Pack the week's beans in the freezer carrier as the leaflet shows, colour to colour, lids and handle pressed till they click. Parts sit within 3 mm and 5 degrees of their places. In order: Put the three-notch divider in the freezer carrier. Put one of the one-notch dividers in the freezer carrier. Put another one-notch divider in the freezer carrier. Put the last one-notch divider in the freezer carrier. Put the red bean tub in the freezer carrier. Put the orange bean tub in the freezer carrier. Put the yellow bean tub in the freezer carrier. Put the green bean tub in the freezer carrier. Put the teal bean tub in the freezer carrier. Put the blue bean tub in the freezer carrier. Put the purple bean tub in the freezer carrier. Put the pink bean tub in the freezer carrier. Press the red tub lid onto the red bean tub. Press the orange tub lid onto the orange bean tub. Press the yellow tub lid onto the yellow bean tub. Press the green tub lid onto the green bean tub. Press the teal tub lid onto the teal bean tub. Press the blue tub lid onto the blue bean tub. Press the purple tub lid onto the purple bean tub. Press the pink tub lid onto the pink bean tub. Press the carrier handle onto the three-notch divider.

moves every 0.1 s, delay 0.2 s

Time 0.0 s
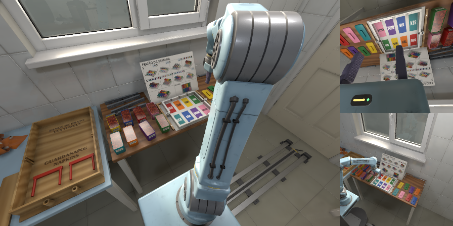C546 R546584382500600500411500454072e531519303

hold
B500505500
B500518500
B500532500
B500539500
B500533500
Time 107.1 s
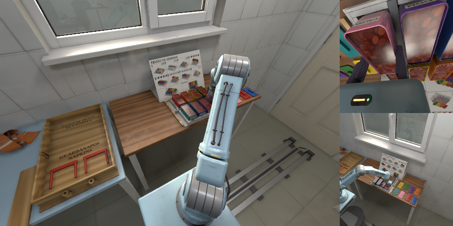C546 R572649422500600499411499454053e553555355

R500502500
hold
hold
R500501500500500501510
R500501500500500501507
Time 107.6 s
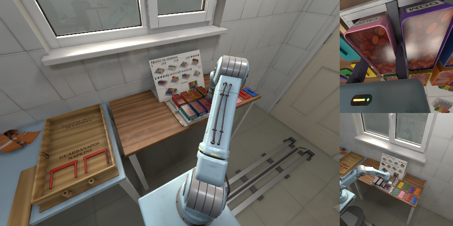C546 R572652422500600500411500454053e553557357

hold
hold
R500495500
R500485500
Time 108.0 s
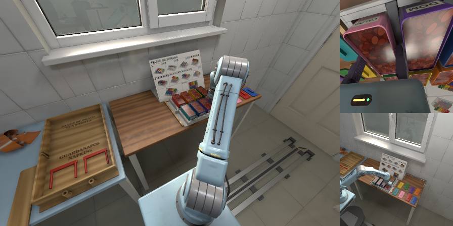C546 R572653422499600500411499454060e554557357

R499477500
R499477499
R500484500
R500493500
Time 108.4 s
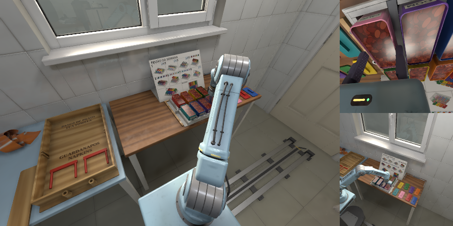C546 R572647422499600500411499454060e553555355

hold
R500500500
hold
B500497500
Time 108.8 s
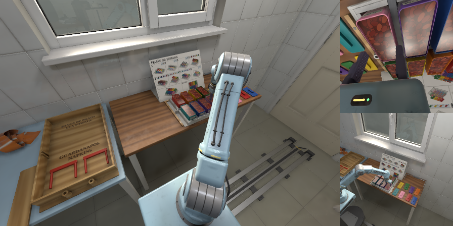C546 R572643422499600500411499454060e553553354

B500491500
B500482500
B500472500
B500462500
B500455500
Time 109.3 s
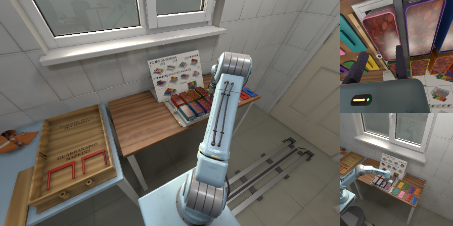C546 R572643422499600500411499454060e553553354

B500448500
B500443500
B500439500
B500435501
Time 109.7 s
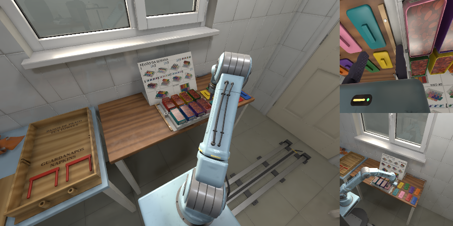C546 R572643422499600500411499454060e553553354

B500433501
B500433500
B500436500
B500439500
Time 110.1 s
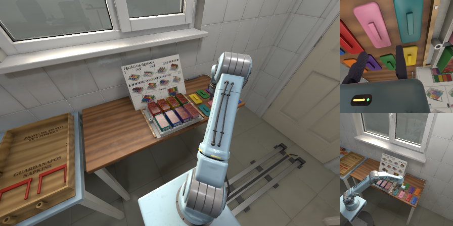C546 R572643422499600500411499454060e553553354

B500444500
B500449500
B500456500
B500463500
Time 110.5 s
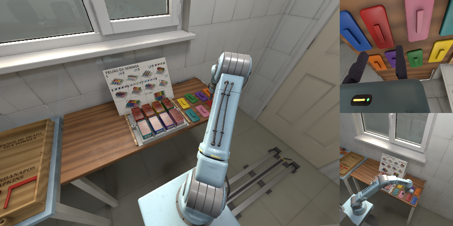C546 R572643422499600500411499454060e553553354

B500472500
B500481500
B500492500
hold
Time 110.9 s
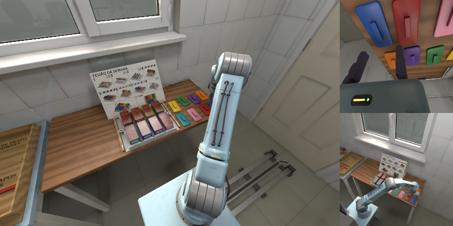C546 R572643422499600500411499454060e552553353

hold
hold
hold
R497499495
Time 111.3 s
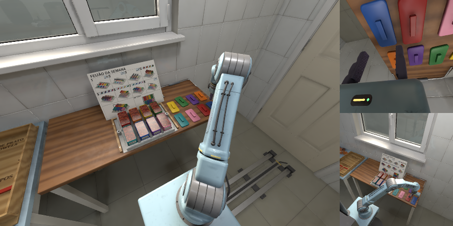C546 R572643422499600500411499454060e553553354

R492500490500501500466
R483507485
R478516482500501499500
R479519484
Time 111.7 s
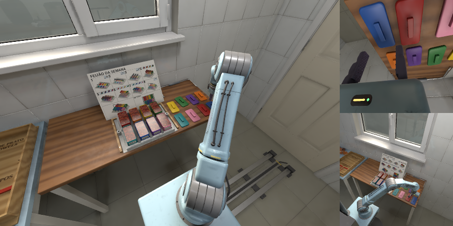C546 R570643420499600500411499455059e552551352

R486518489500501500500
R492512495500501500500
hold
hold
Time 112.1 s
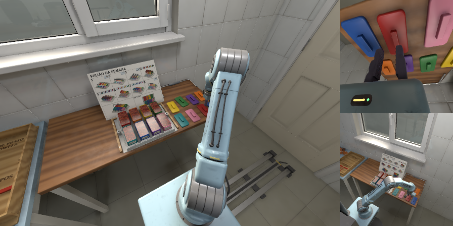C546 R562650413500600500410500456026e548549351

hold
R499510502500501500500
R498520503500501500497
R498522503
